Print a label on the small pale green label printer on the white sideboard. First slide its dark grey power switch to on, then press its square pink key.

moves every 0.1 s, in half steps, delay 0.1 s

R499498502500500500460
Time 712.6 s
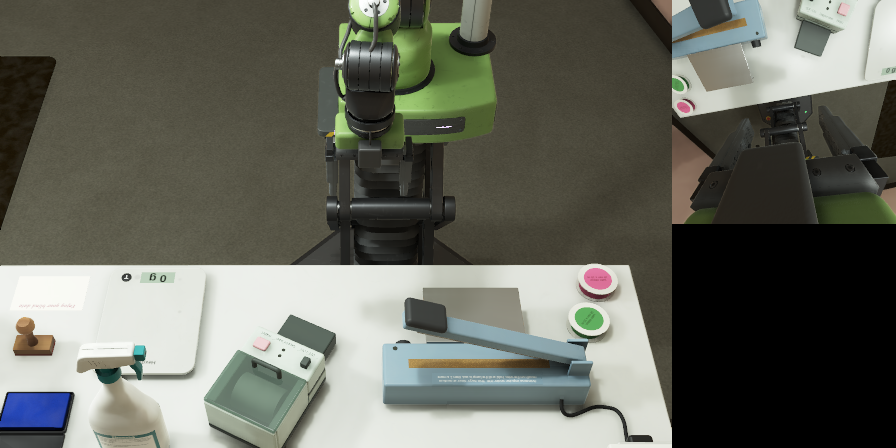C548 R510747488500600500400500501094e521657544

R494502492499502502460
R486508476497506500460
R480520455494512501500
R473530439490516502500
R467538426487518503460
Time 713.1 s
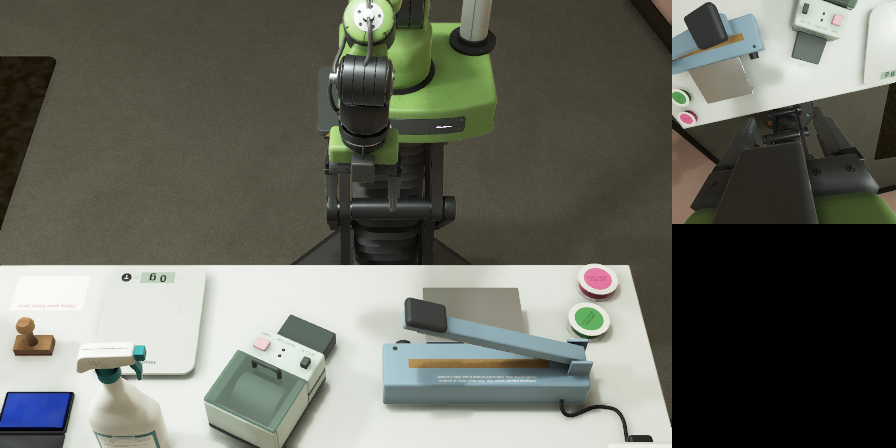C548 R507750481499600498400499507071e520659540

R464544421487518503460
R464552421487520503460
R464558424487522503465
R466562425487522503500
R466564428486520504500
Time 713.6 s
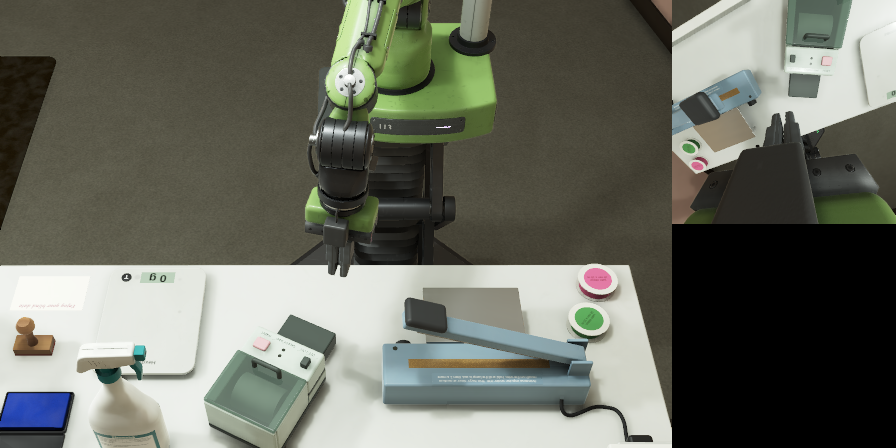C548 R498764460495599488403498525000e515673524

R468564435486520504500
R472564443487520503500
R477558453487518503500
R482550462490514502500
R488538474492510501500
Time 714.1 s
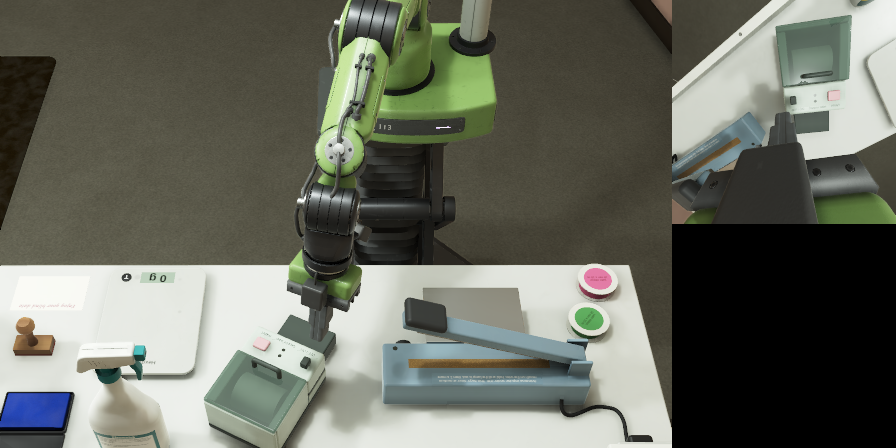C548 R491781444490597480409499542000e511692513

R491526482493508502500
R495514491
R498506496
hold
hold
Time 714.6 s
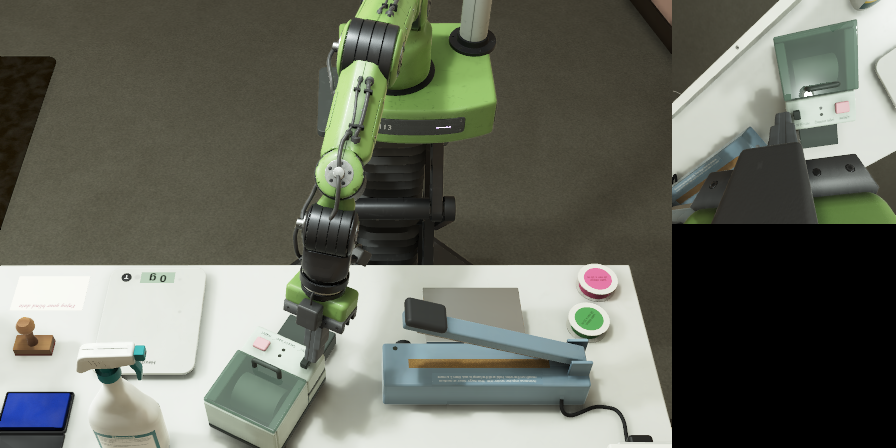C548 R489787440488597477411500546000e511699510

R500498503
hold
hold
R499496504
hold
R499496504
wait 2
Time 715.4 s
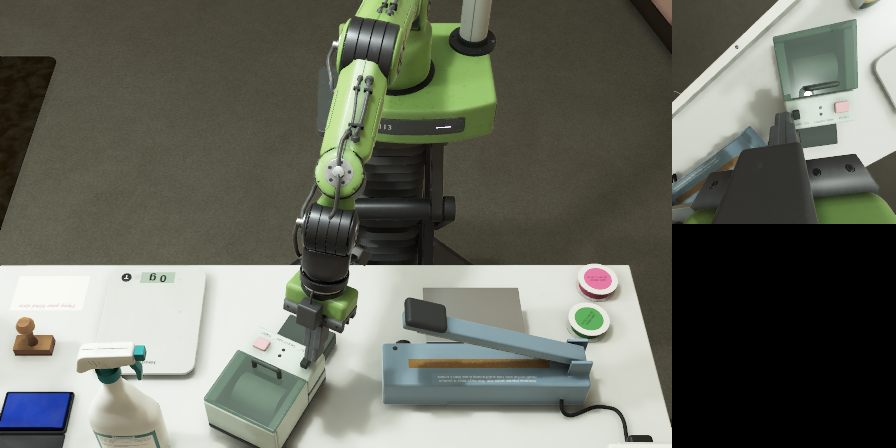C548 R489787441488597477411500546000e511699510

R502518501
R504538501
R504542501
R502530501
R496518505
R492510506
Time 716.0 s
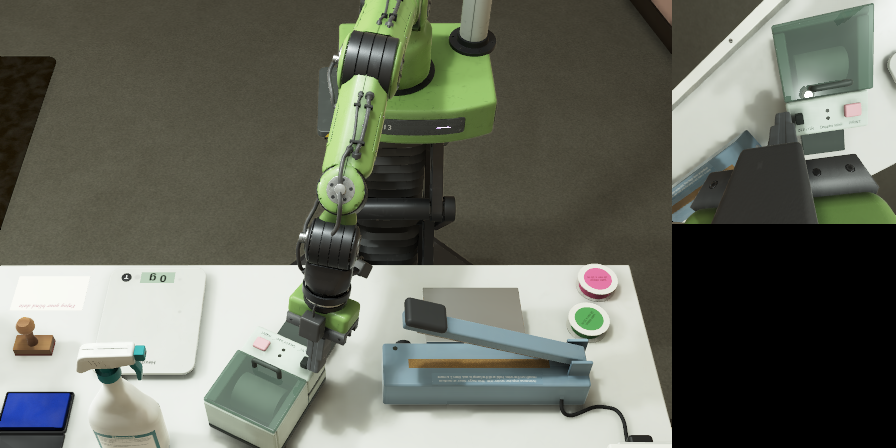C548 R490795440488597477411500546000e511704508

R488506508
R485502509
R484498510
R483496512500502500500
R485498509
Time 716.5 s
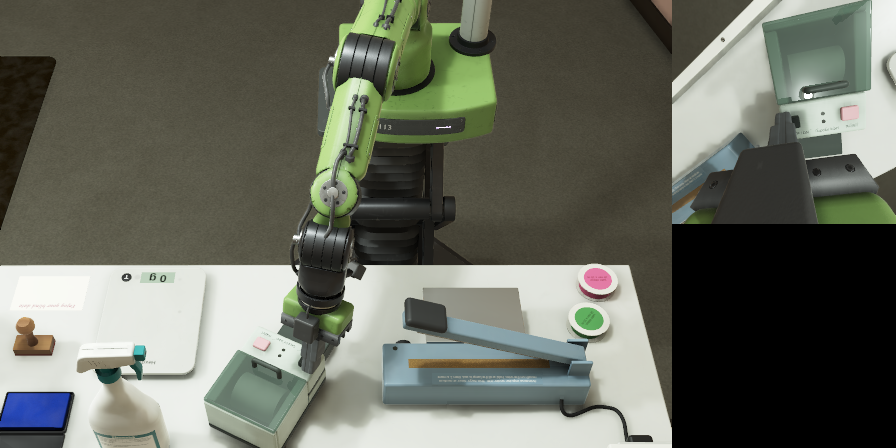C548 R487797442488597477411500546000e509704508

R489498507
hold
hold
R497486503
R500476503
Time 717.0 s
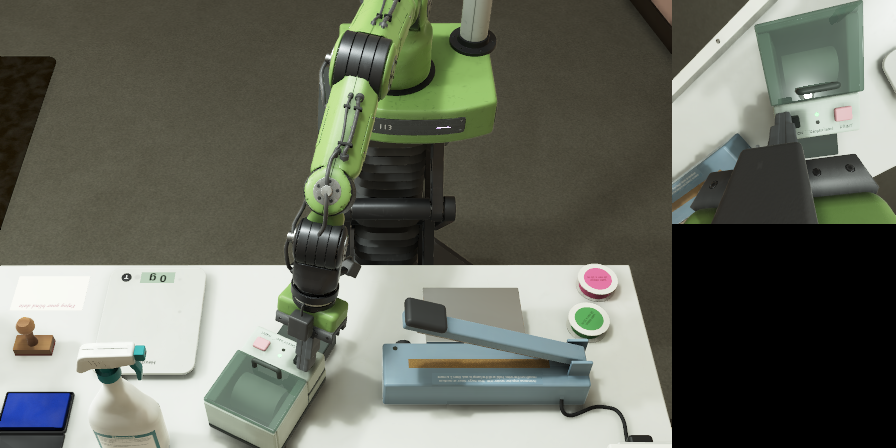C548 R486797443488597477411500546000e508704509

R491470505
R480472512
R459480521
R442486530
R435496532
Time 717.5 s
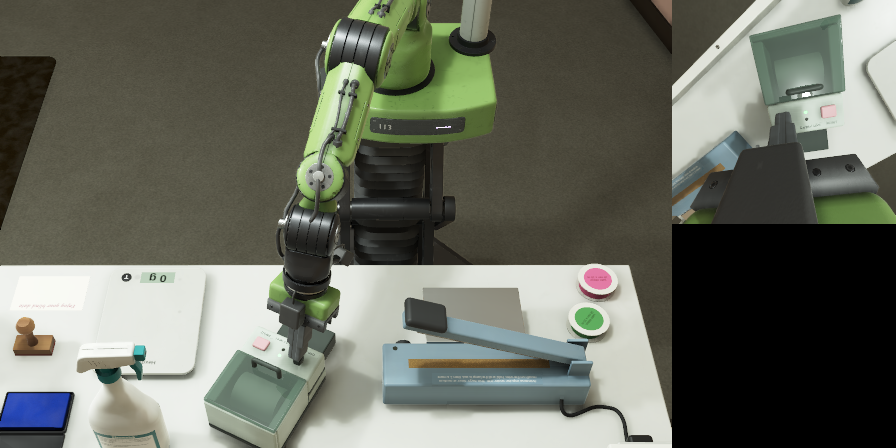C548 R481791445488597477411500547000e506699511

R439506530
R455516523
R472522516
R488522508
R496520505
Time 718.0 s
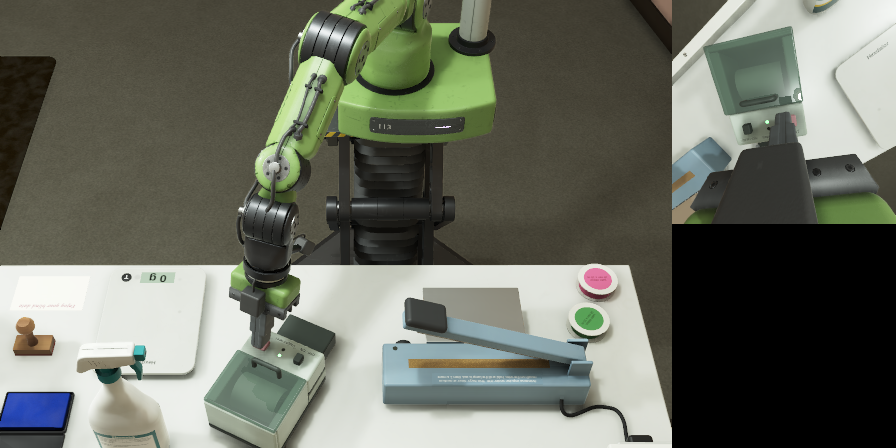C548 R467795451488597477411500546000e497700513

R500516503
R500514503
R500514503
R500510503
R500494503
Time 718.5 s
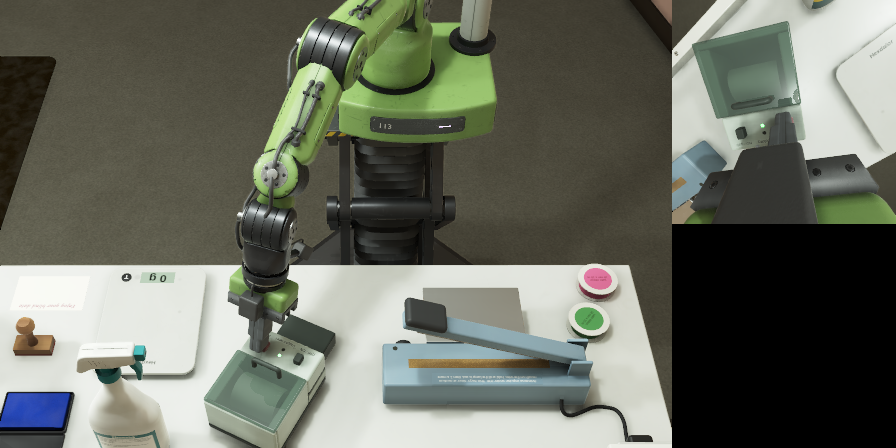C548 R467797451488596476411500546000e497702512

R500476503
R500476503
hold
hold
hold
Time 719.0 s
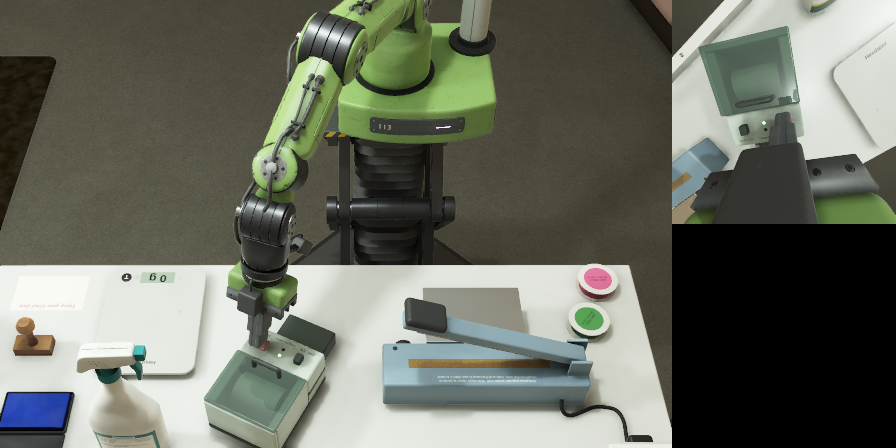C548 R467794451488597477411500546000e497699513

R502476504500500500540
R504452511500500500540
R509432523500500500540
R515428536500500500540
R518430544500500500540
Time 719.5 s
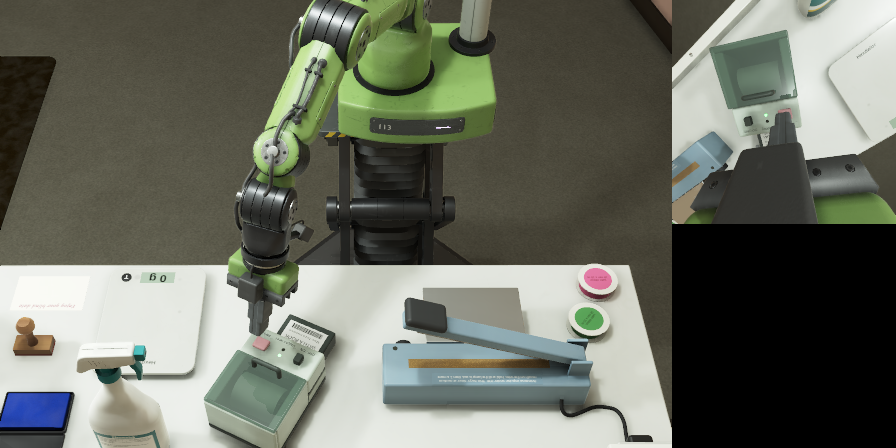C548 R468786454488597477411500546000e499692516

R519440546500500500540
R517454540501500498540
R513466531501500498540
R509478520500500500536
R505486512500500500500
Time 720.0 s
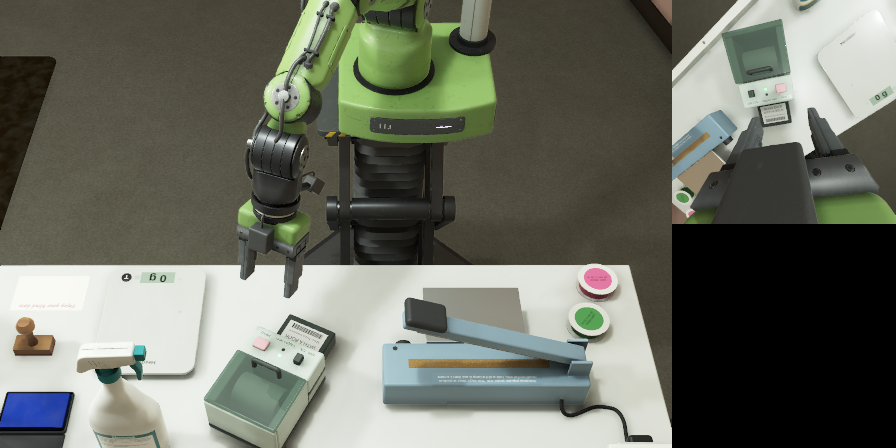C548 R473771464488597477411500546080e504675525

R502492507
R499496504
hold
hold
hold
